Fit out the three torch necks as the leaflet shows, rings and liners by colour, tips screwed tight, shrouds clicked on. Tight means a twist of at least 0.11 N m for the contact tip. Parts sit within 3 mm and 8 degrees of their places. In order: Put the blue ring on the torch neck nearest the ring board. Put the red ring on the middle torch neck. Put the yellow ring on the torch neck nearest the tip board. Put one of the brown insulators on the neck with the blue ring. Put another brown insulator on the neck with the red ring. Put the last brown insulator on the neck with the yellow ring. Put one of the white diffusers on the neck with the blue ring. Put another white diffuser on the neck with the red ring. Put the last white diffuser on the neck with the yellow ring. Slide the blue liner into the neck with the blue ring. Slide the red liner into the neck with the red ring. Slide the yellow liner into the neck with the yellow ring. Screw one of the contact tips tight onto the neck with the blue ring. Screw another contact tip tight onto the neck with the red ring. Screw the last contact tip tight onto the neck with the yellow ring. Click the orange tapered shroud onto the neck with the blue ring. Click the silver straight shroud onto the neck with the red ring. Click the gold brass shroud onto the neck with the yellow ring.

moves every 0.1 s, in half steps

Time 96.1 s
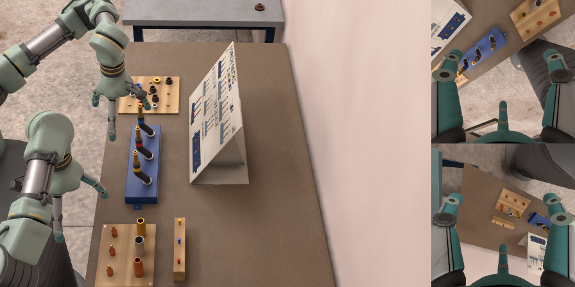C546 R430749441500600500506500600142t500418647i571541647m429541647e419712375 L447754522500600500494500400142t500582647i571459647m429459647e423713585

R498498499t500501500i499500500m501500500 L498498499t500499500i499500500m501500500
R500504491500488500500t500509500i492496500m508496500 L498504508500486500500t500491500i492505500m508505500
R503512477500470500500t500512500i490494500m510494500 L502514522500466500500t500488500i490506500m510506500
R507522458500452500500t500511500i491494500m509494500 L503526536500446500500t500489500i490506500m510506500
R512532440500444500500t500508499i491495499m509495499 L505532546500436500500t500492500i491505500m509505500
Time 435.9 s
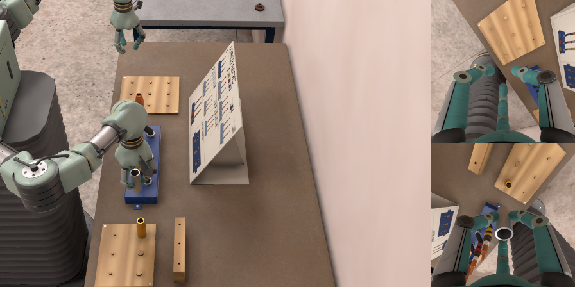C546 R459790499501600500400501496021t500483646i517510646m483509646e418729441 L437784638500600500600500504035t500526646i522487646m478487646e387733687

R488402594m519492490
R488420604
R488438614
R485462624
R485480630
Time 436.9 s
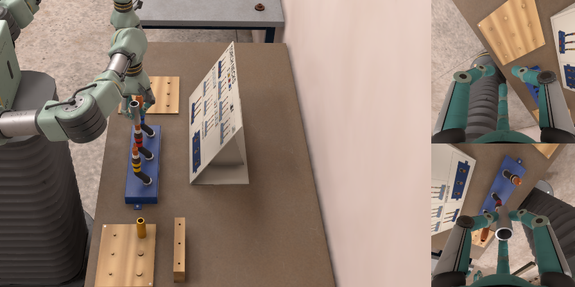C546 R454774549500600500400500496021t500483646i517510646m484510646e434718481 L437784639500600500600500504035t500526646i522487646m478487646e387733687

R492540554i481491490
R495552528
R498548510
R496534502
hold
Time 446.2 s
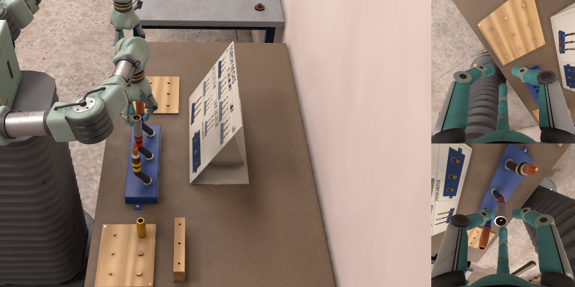C546 R454784552498600500400498496036t500474647i523513647m478513646e437725485 L437784639500600500600500504035t500526646i522487646m478487646e387733687

R508482402
R510492384
R511496372500500498500
R509500370
R509508370
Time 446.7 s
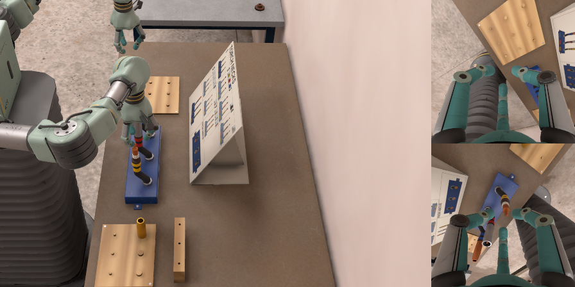C546 R457783527499600501400499496036t500474647i523513647m478513646e430723464 L437784638500600500600500504035t500526646i522487646m478487646e387733687

R509522376
R510544384
R508566394
R508584402
R507592410500500498500
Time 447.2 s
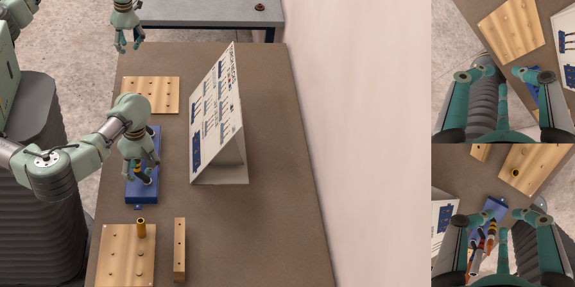C546 R459795505499600500400499496036t500474647i523513647m478513646e422730446 L437784639500600500600500504035t500526646i522487646m478487646e387733687

R505596414
R505594418
R505590422498500498500
R505580434
R502566454
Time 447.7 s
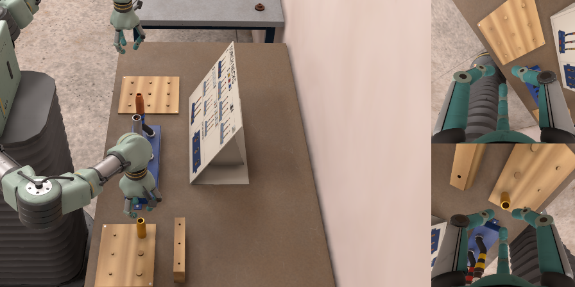C546 R461815489500600500400500496036t500474647i523513647m478513646e416741437 L437784638500600500600500504035t500526646i522487646m478487646e387733687

R499548472
R498528488
hold
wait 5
R498496502
hold
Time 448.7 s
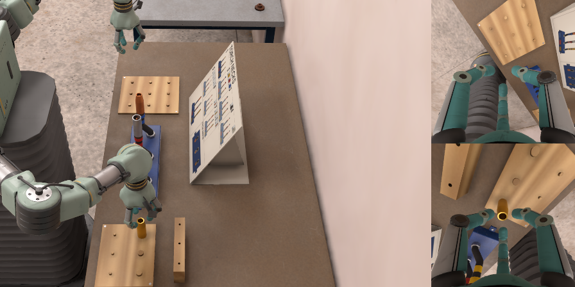C546 R461820486500600500400500496036t500474647i523513647m478513646e415744435 L437784638500600500600500504035t500526646i522487646m478487646e387733687

hold
hold
R498512500
R500528500
R498542500
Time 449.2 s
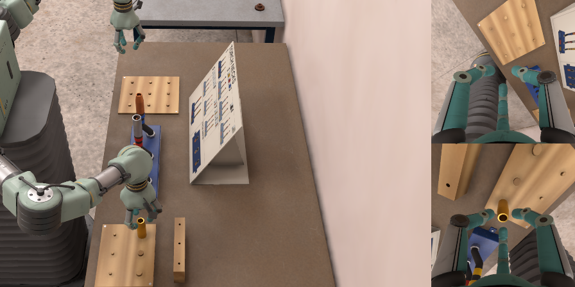C546 R461822486500600500400500496036t500474647i523513647m478513646e415745436 L437784638500600500600500504035t500526646i522487646m478487646e387733687

R498548500
R498548500
R498542498
R498528498
hold
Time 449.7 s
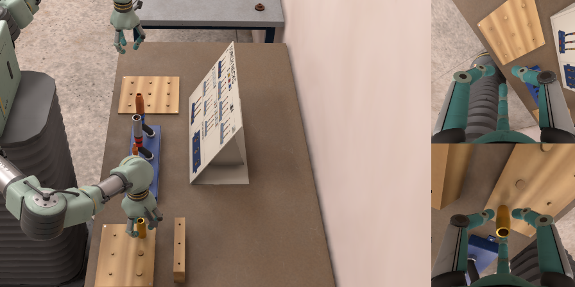C546 R461831486500600500400500496036t500474647i523513647m478513646e416751436 L437784638500600500600500504035t500526646i522487646m478487646e387733687

hold
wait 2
Rt500505500i495497500m506496501
Rm508495501
Rt500505500i495497500m504498500
Rt500505500i495497500m504498500
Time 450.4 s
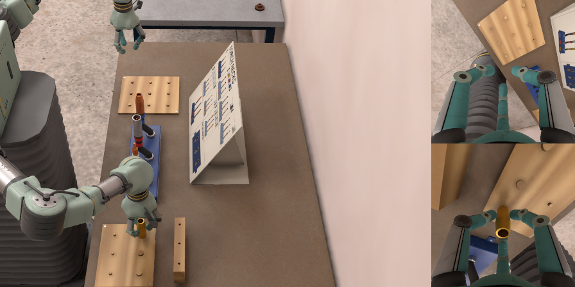C546 R461832486500600500400500496027t500478647i519511647m482510647e416751436 L437784638500600500600500504035t500526646i522487646m478487646e387733687

Rt500503499i496498498m505497498
Rt500506497i491495495m510494495
Rt500509495i488493493m514492492
Rt500510495i488493493
Ri488493494m513493493
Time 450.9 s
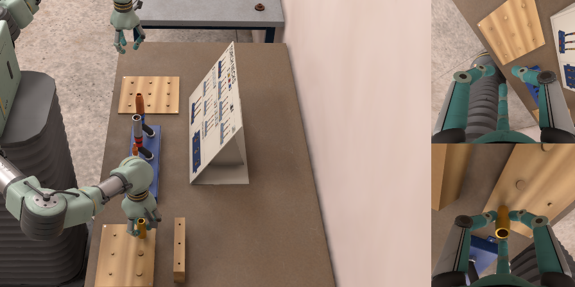C546 R461832486500600500400500496022t500480646i517510646m484509646e416751436 L437784638500600500600500504035t500526646i522487646m478487646e387733687

hold
hold
R498478502
R498456504
R495428520
R493406536
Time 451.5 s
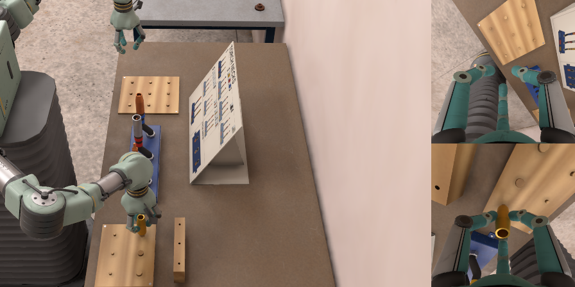C546 R461826487500600500400500496022t500480646i517510646m485509646e416748436 L437784638500600500600500504035t500526646i522487646m478487646e387733687

R490390554t500511495i486491493m515492492
R490382562t500513494i485490491m517491490
R487378566t500514494i483489491m518490490
R487376568i483490490
R485376567m517490490
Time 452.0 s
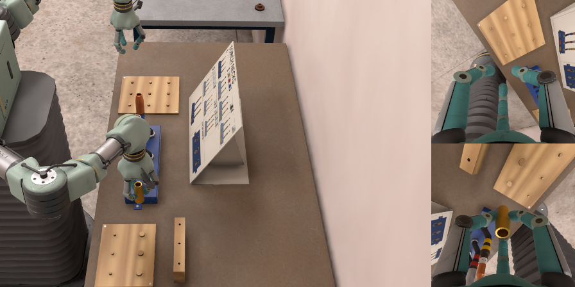C546 R459805498500600500400500496021t500480646i517509646m485509646e420736442 L437784639500600500600500504035t500526646i522487646m478487646e387733687

R485378567
R485382573
R485390581
R484414593
R482442599
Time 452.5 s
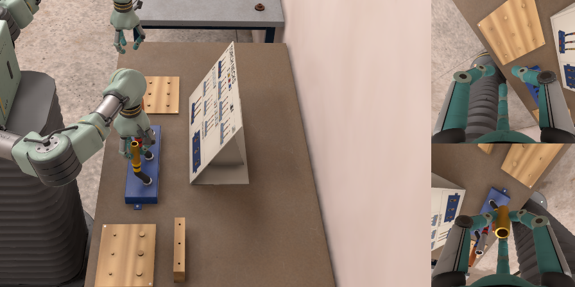C546 R457781514500600500400500496021t500480646i516509646m485508646e424722453 L437784638500600500600500504035t500526646i522487646m478487646e387733687

R483482587
R487512570t500514493i484489490
R490536540
R495544520
R496534504
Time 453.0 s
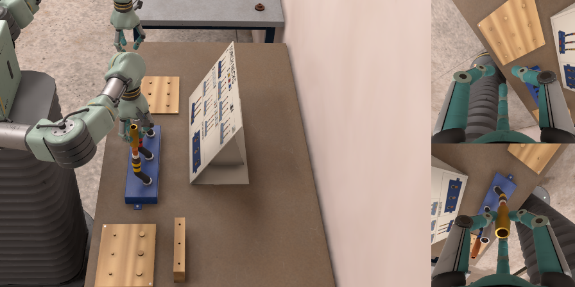C546 R454781530500600499400500496021t500480646i517509646m485508646e430723464 L437784639500600500600500504035t500526646i522487646m478487646e387733687

hold
hold
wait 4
R498498496
hold
hold
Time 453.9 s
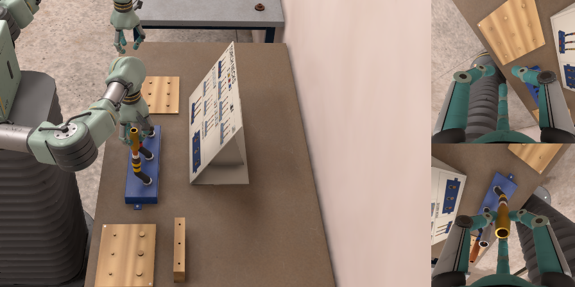C546 R454784530500600500400500496021t500480646i517509646m485508646e430724464 L437784639500600500600500504035t500526646i522487646m478487646e387733687

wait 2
R496500498500500498500
R496506500498500496500
R494510500
R496512500498500496500
R496512500
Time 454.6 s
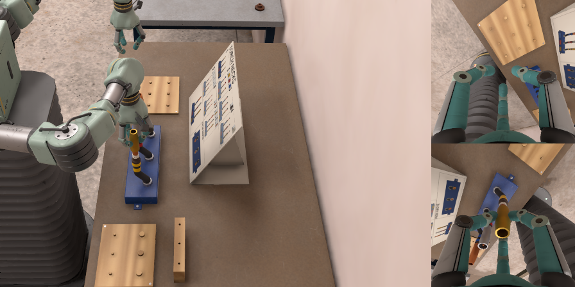C546 R454786530502600499400502496021t500481646i517509646m485508646e431725464 L437784639500600500600500504035t500526646i522487646m478487646e387733687

R498512500
R498512498500502500500i484488491m516490491
R498512498500506500500
R498510498500516500500
R498510498500532500500
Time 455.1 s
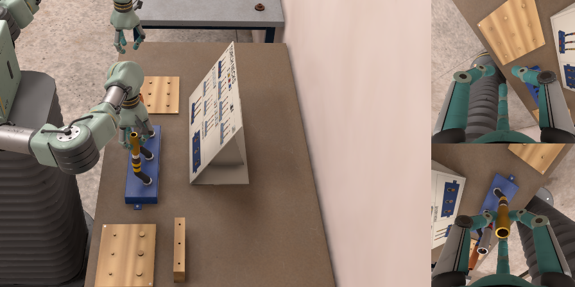C546 R454789530502600498400502499021t500480646i517509646m485508646e431727464 L437784639500600500600500504035t500526646i522487646m478487646e387733687

R498508500500550500500e504510504
R498506500500570500500
R500504500500584500500
R500504498500592500500
R500504498500592500500
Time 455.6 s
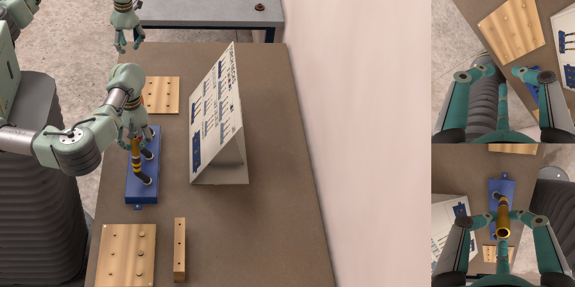C546 R454791530501600497412502547021t500480646i517509646m485508646e432730465 L437784639500600500600500504035t500526646i522487646m478487646e387733687

R498504498500588498500
R498504498500576498500
R498506498500550500500
R498506498500516500500
R498508498500480500500
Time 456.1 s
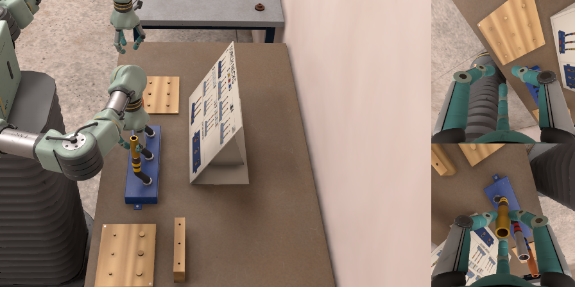C546 R454792530500600497442502582021t500480646i517509646m485508646e433734465 L437784639500600500600500504035t500526646i522487646m478487646e387733687

R496508498500450500500
R496506498500426500500
R496504498502414500500
R496504498500410500500
R496504498500412500500
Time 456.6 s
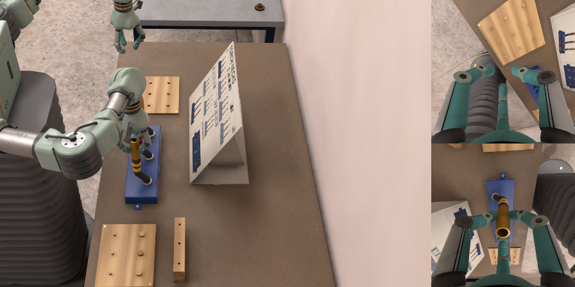C546 R454794530501600498411502545021t500480646i517509646m485508646e432732464 L437784639500600500600500504035t500526646i522487646m478487646e387733687

R496504498500418500500
R496504496500430500500
R496506496502448500500
R496508496500466500500
R498510498
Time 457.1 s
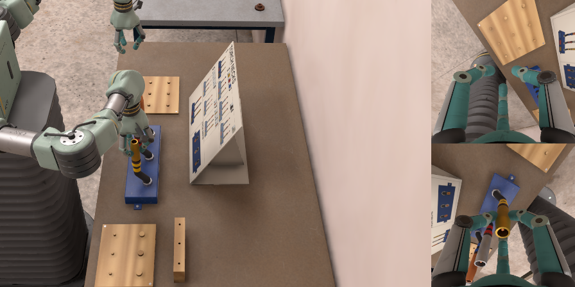C546 R454796530502600498400502499021t500480646i517509646m485508646e432731464 L437784639500600500600500504035t500526646i522487646m478487646e387733687

R498510498500492500500
R498510498
R498512498
R498516498
R498518498
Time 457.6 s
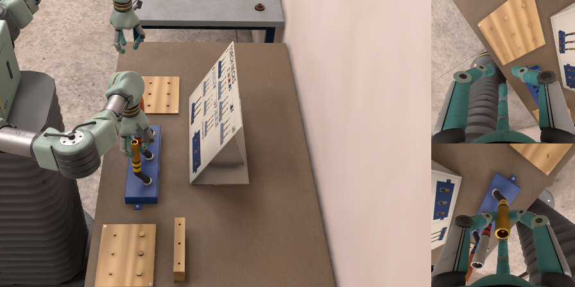C546 R454797530502600499400502495021t500481646i517509646m485508646e432731464 L437784639500600500600500504035t500526646i522487646m478487646e387733687

Rt501514493i483490491m515490492
hold
R498510496
R498504496
R498500496
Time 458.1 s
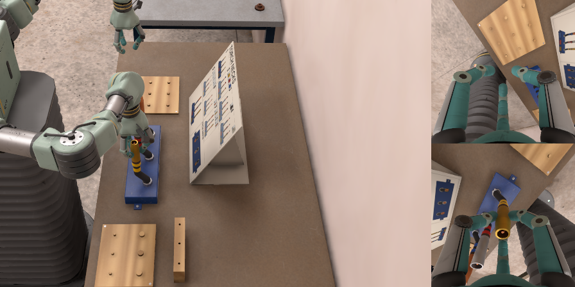C546 R454797530502600499400502495021t500481645i517509646m485508646e432731464 L437784639500600500600500504035t500526646i522487646m478487646e387733687

R498496498
R498492498
R498490498
hold
hold
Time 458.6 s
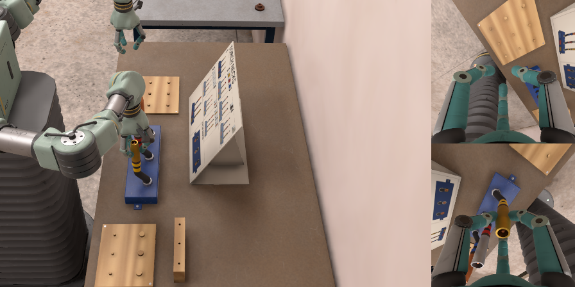C546 R454796530501600498400501496021t500481645i517509646m485508646e432731464 L437784639500600500600500504035t500526646i522487646m478487646e387733687

R496496498
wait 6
Rt501514493i484488490
hold
R498498498t500509496i490493495m510494495
Rt500502499i498499499m502499499
Rt500499500i501501500m499501500
Rt500498500i502502500m498501500
Rt500497500i503502500m497502500
Rt500494500i505503500m493504500
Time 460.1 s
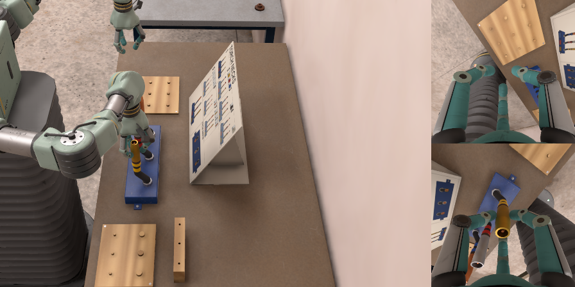C546 R454796530502600498400502496027t500477646i519511646m483510646e432731464 L437784639500600500600500504035t500526646i522487646m478487646e387733687

Rm493504500
Ri503502500
hold
Ri501501500
R498490498
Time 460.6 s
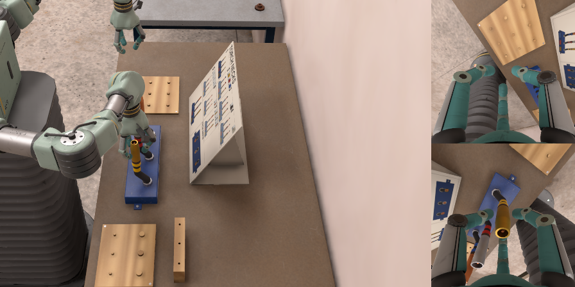C546 R454797530502600498400502496039t500472646i524513646m476513646e432731464 L437784639500600500600500504035t500526646i522487646m478487646e387733687

R498470498
R498446498
R498424496
R494418490
R491428474
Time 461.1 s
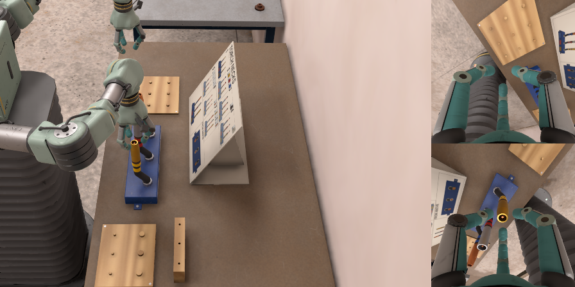C546 R454784530502600499400502496039t500472646i524514646m476514646e430724464 L437784639500600500600500504035t500526646i522487646m478487646e387733687

R484446449
R479466419502500500500
R472478395502500502500
R467482379
R465484373
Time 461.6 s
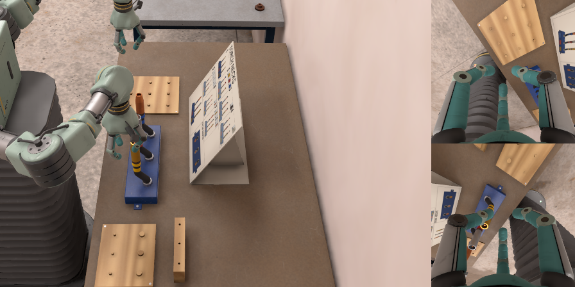C546 R449778511501600500400501496039t500472646i524514646m476514646e421720449 L437784638500600500600500504035t500526646i522487646m478487646e387733687

R465484377
R468488389500500502500
R473490413t500500501
R480492439500500502500
R489494466
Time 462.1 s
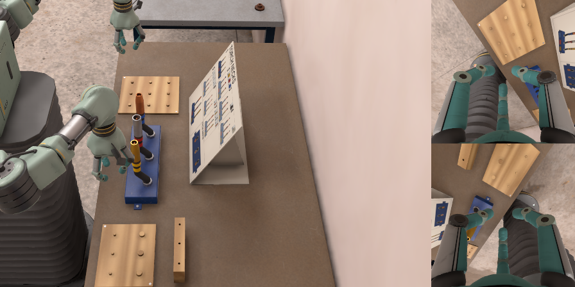C546 R444776491501600500400501496039t500472647i524514646m476514646e407722432 L437784638500600500600500504035t500526646i522487646m478487646e387733687

hold
hold
hold
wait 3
R496498502
hold
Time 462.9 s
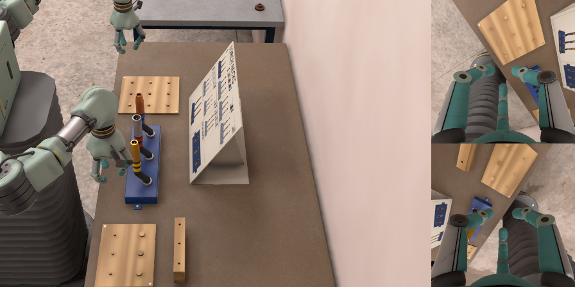C546 R443776490500600500400500496039t500472647i524514646m476514646e405722431 L437784638500600500600500504035t500526646i522487646m478487646e387733687

hold
hold
hold
hold
hold
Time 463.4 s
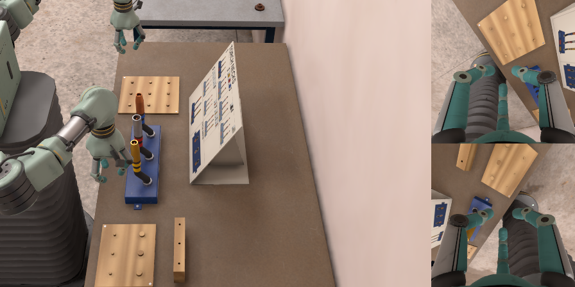C546 R443776491500600500400500496039t500472647i524514646m476514646e405722431 L437784638500600500600500504035t500526646i522487646m478487646e387733687

hold
hold
hold
hold
hold
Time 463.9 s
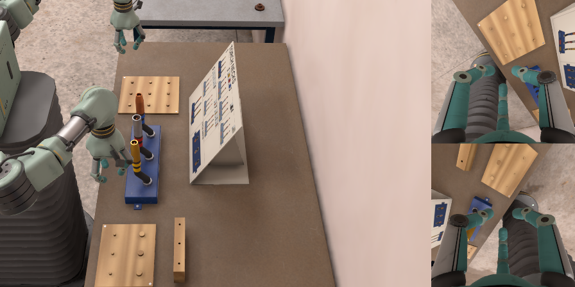C546 R443776491500600500400500496039t500472647i524514646m476514646e405722431 L437784638500600500600500504035t500526646i522487646m478487646e387733687

done
